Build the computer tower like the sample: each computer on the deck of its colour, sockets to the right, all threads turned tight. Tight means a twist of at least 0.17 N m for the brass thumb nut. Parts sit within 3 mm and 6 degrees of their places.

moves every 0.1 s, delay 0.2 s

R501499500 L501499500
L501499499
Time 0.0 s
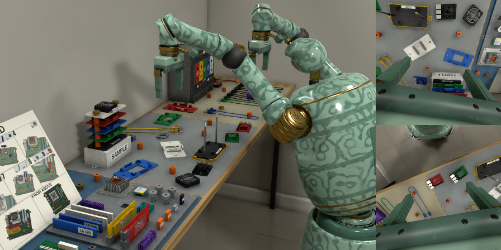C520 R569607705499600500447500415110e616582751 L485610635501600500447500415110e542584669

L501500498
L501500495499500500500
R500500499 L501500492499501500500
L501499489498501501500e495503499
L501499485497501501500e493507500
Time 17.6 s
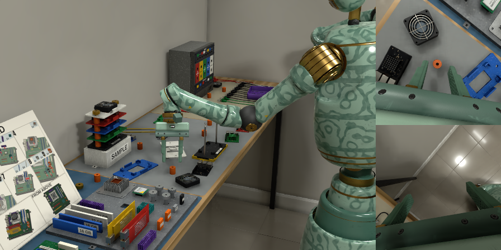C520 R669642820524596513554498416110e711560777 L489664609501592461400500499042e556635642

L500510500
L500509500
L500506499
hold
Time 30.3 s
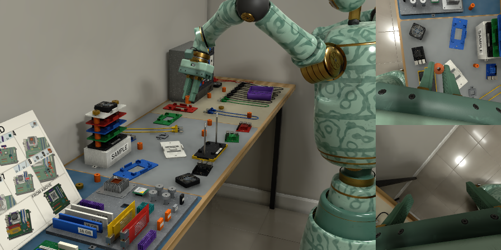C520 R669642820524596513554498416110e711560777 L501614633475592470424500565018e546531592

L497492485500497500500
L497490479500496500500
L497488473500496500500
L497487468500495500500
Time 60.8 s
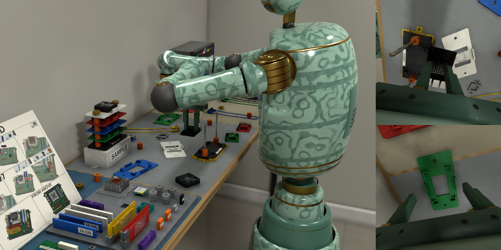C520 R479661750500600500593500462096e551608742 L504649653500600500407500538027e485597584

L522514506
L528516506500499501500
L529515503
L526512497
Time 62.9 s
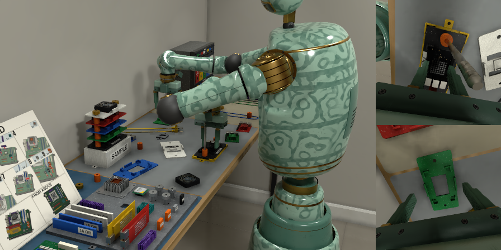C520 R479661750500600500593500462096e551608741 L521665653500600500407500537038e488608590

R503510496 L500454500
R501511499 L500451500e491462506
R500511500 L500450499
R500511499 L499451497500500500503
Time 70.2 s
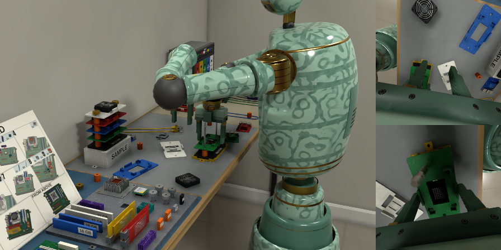C520 R521662656499600499593501462088e543614725 L496632623499600500407499537045e489584552

hold
hold
R500481500e495489501
R500463500e488474502
R501454500e485463503
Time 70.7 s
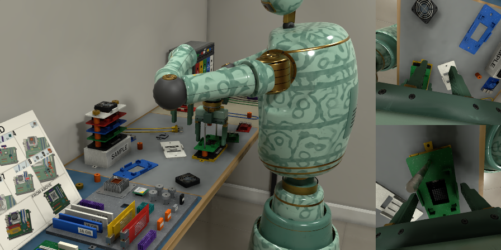C520 R521662656499600499593501462088e543613725 L496632623499600500407500537045e489584552

R501450500500500499497e485457503
R501449502e488455503
R501449507501500499486e492454506
R501453519502500499500e500456515
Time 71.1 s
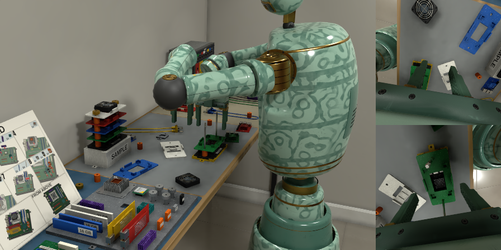C520 R521642656499600499593501462085e537595727 L496632623499600500407500537045e489584552

R501456532503500499487e508458523 L502499503
R501462542504500498500e515464530 L510498514500499500500
R501470548504500498494e521471533 L520496526500497500500
R501487553504500498500e525487535 L526495535500496500500
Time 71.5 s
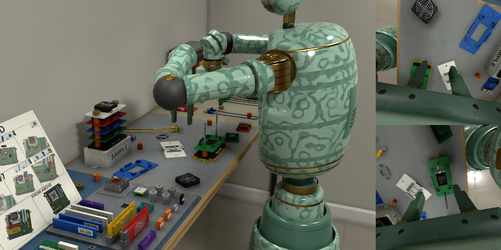C520 R521622666499600502592501462058e540578736 L496632624499600500407500537045e488584555

R501502556505500498497e527501534 L529494539500496500500
R501515555505500497500 L531494541500496500500
R501521555504500498497 L532494542501496500500e495491555
R502523554504500498500 L531495541501496500500e499493553
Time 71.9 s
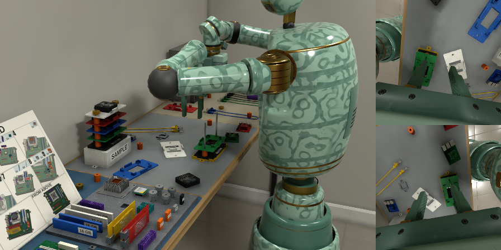C520 R522618688502600508593501462049e551577750 L507630640499600499405500532045e483579576

R502522553504500498497 L531494541501495499500e503491553
R501523554504500499500 L531495541500495499500e507490553
R501522552504500499500 L531498541500496500500e511493552
R501518544504500499500 L531505540501496500500e515500550
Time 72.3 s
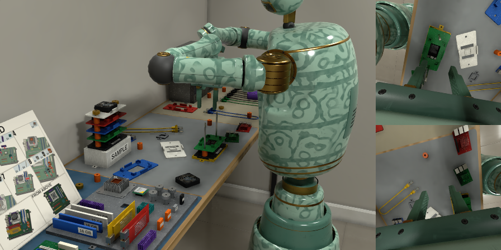C520 R522627711505599513593500462043e565586761 L521627657500600500403500525045e484575599

R501514534503500499500 L529513539501495500500e516507545
R500508519 L526522536501495500500e517516540
R500503506501500500500 L523530533501496500500
L521536529501496499500
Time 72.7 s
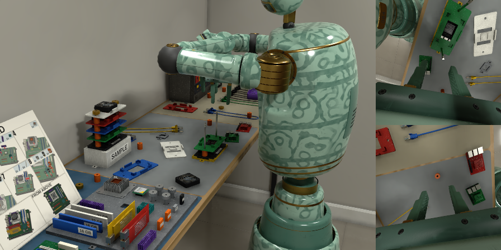C520 R523634728507598517593499462043e574591765 L533631675500600499402500518045e491577620

L520540526501496499500
L516540521502496500500
L512541516
L506536508501499500500e510531504
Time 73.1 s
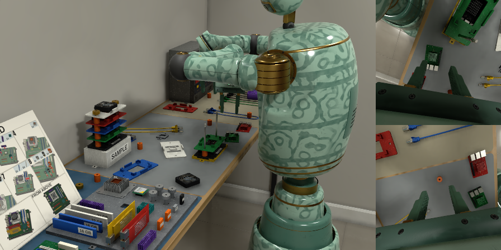C520 R523635729507598517593500462043e573591765 L543647687500600499401500512045e499589631

L501529503
L499518500
hold
hold
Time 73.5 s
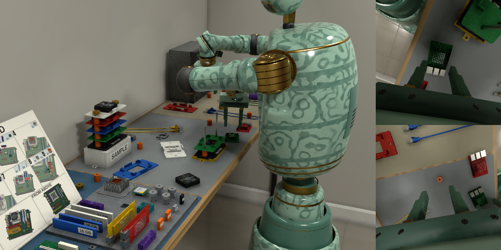C520 R523635729507598517593500462043e573591765 L545661690500600500401500511045e503599632

hold
L501508498
L502516496500499500500
L501518497
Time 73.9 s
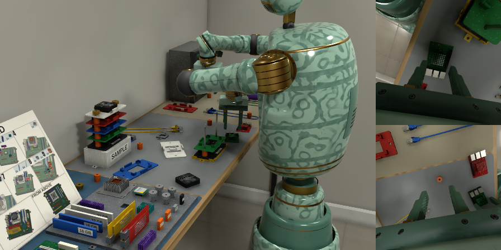C520 R523635729507598517593500462043e573591765 L545662690500600500401500511045e503600632

L501515499
L500509500
hold
hold
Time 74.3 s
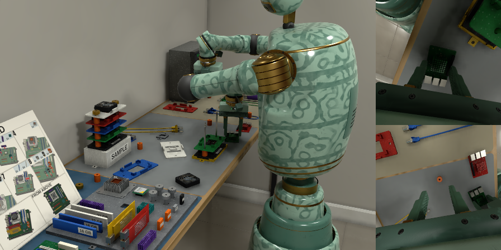C520 R523635729507598517593500462043e573591765 L545669689500600500400500510045e504604631

L501499499
hold
L500500500500500500477
L500500500
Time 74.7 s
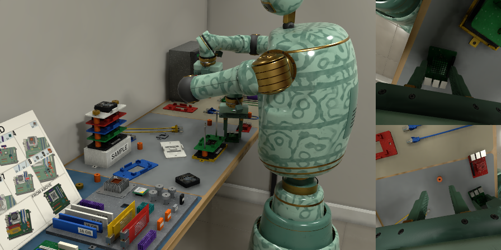C520 R523635729507598517593500462043e573591765 L545669689500600500400500510045e504604631

hold
hold
L501497500
L501484500500500500494
L500470499
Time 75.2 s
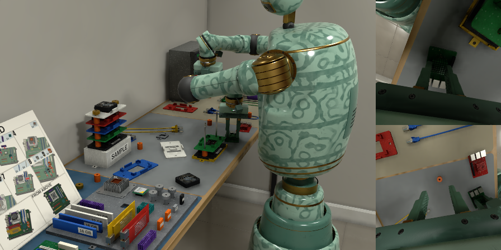C520 R523635729507598517593500462043e573591765 L545669689500600500400500510027e504604631

L499463499
L499461498
L495458494500502500500e491472496
L489455490500503500500e488471490
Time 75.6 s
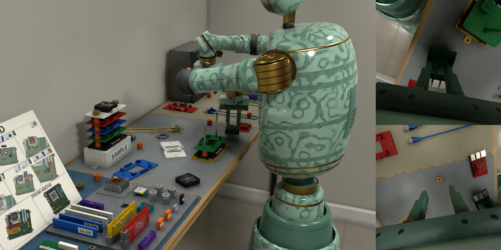C520 R523635729507598517593500462043e573591765 L545657689500600500400500510027e501593632

L484455485499504500500e486469485
L480457482499505500500e485469481
L474461477500505500500e482473472
R501502500501500500500 L470469473500505500500e482481466
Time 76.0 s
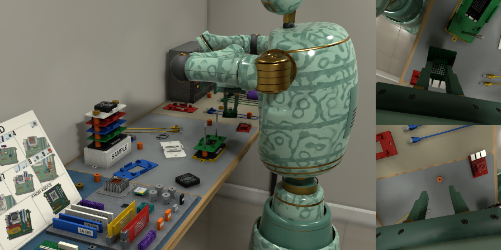C520 R523635729507598517593500462043e573591765 L540638684500600501401500515027e495580625

R501517501506500498500 L465480469499505500500e482490461
R502534502511500495500 L461489466499505500500e482498455
R501545502513500494500 L459497465499505500500e484505452
R501545502512500496500 L459500465499505500500e488508453
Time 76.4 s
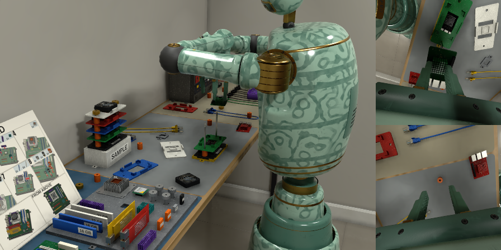C520 R523640729509597523593500462043e571594763 L526626672500600501403500522027e487575608

R502540501507500498500e494518491 L461506466499506501500
R501533501 L464513469500506501500
R500519500 L474528478500506500500
L487541488499505500500
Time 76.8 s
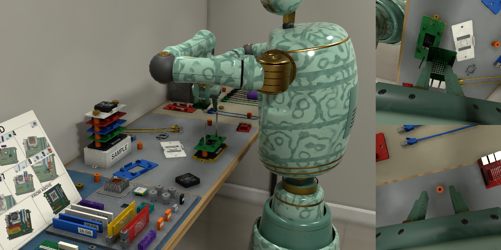C520 R523658730515592536593500462043e568603759 L509627658500600501405500530027e483581589

L495542495499504501500
L499533499500503501500
L501518500
R501499500501500500500
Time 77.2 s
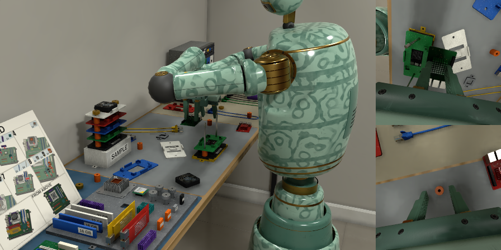C520 R523662730515592536593500462043e568604759 L503643653500600500407500537027e484594584

hold
hold
L503500501
L515504505
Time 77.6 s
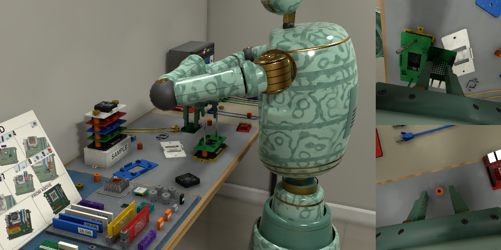C520 R524661730515592537593500462043e568604759 L504646653500600500407500537027e484595584

R500500500 L528508508
L534509505
L533510499
L526512494
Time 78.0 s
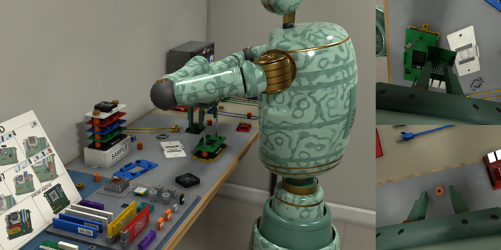C520 R523662730515592537593500462043e568604759 L511648655499600500407499537027e485596590

L519513493
L510513496
L504512499
L501511500
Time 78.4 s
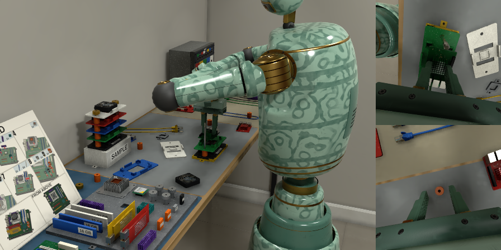C520 R523661730515592537593500462043e568604759 L521654653499600500407499537027e486600591

L500509500
hold
hold
hold
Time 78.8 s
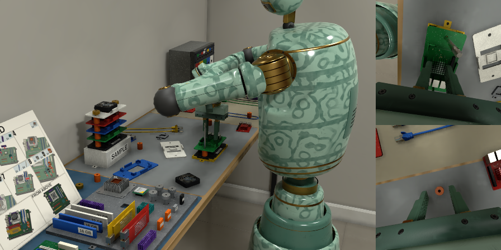C520 R523662730515592537593500462043e568604759 L522658654500600500407500537027e487603591

L500500500500500500511
hold
hold
hold
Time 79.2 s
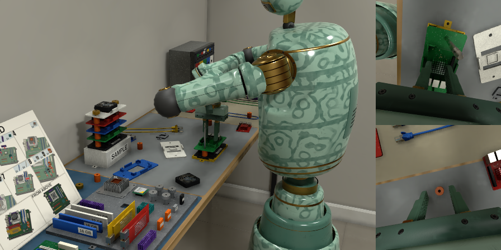C520 R523662730515592537593500462043e568604759 L522658654500600500407500537038e487603591

L500496499
R501505500 L500482499
R502511501499501500500 L500466500
R502512501 L501455500
R502511500 L499451500e494460505
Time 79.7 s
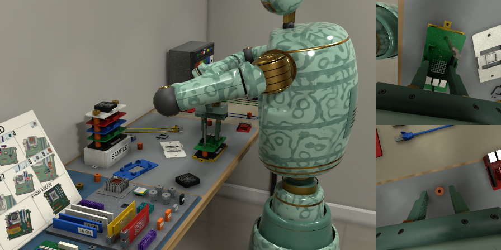C520 R524663730515592536593500462043e569606759 L521653653500600500407500537038e485597591

R501510499 L491453501498500500500e496462503
R500509500 L480459504496500501503e498464502
R500505500 L464471507494500502500e500472502
L453485509492500503500e501483505
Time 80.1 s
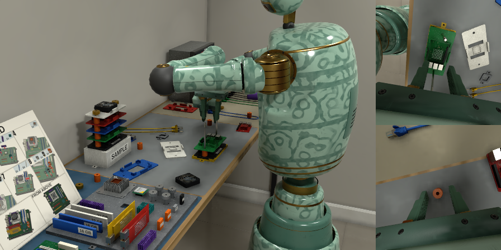C520 R524668730515592536592500461043e570609758 L519634654499600499407500537038e483580593

L449501509491500503500e501497508
R500500500 L448514509492500504500e502508513
L450523509492500504500e502515514
L451525509492500505500e503518517
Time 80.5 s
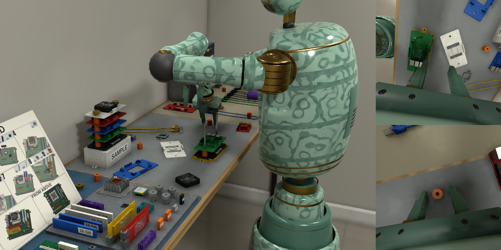C520 R524669730515592536592500462043e570609757 L499629658496599487407501537041e483578596

L451527509492501505500
L452527509492501504500
L451527509492500504500
L453526509493500505500
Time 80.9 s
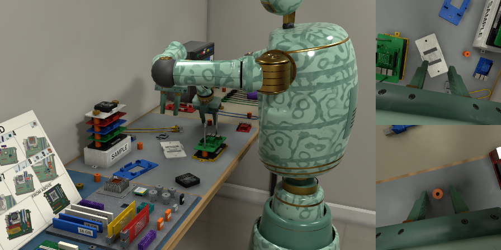C520 R524669730515592536592500461043e570609758 L478640662491596475407501538041e486585605

L460523508494501505500
L469518506495501504500
L483510503
hold
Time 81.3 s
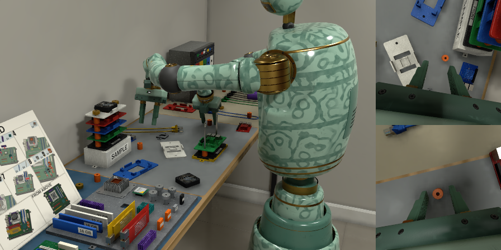C520 R524669730515592536592500461043e570609758 L460650665487593465407501538041e491592618

hold
hold
L500500500
hold
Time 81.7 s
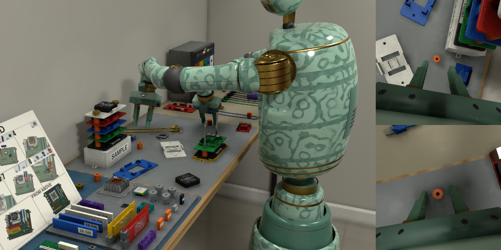C520 R524669730515592536592500462043e570609758 L457652665486592464408500538041e492593619

R501499499500500500471
hold
R500499500
hold
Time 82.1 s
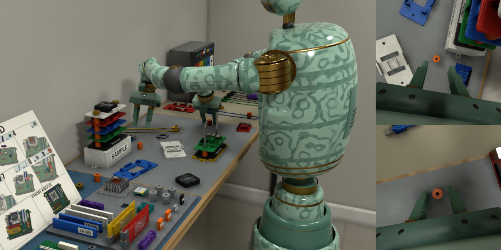C520 R524669730515592536592500462019e570609758 L457652666485592464408500538041e492593619

R500492500
R501478500500499500495
R501467499
R501463498
